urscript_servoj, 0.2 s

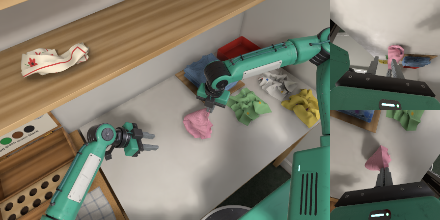R joints 119 34 -104 111 109 -85 -49, 515 -116 183, 6 -3 -100, -85 -53 -4, 2. L joints 99 56 -91 107 136 -68 -60, 518 150 181, -19 -70 -68, 97 -26 0, 38. Torso joints 474. Base. Camera 134 279 938, 52 -26 -81, -53 -84 -7
servoj([2.0710, 0.5973, -1.8065, 1.9359, 1.9080, -1.4881, -0.8492]) # right
rq_move(251) # right
servoj([1.7208, 0.9778, -1.5835, 1.8685, 2.3693, -1.1872, -1.0524]) # left
rq_move(166) # left
set_torso([0.474])
set_base([0.000, 0.000, 0.0000])

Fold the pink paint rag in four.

servoj([2.1517, 0.6226, -1.7846, 1.9542, 1.9530, -1.5467, -0.7567]) # right
rq_move(250) # right
servoj([1.6888, 1.0138, -1.5642, 1.9226, 2.4147, -1.1064, -1.0453]) # left
set_base([0.000, 0.000, -0.0003])
